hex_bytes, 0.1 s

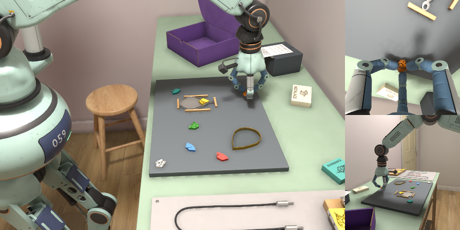R 209 527 824, 6 100 2, 14 -3 99, 20, tips 0 -19 133, 15 9 132, -15 9 133. Base. Camera 570, -3 59 81, 100 6 0

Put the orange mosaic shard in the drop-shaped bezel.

8A57C27D979178BA02F76800800800800800800800800800800800800
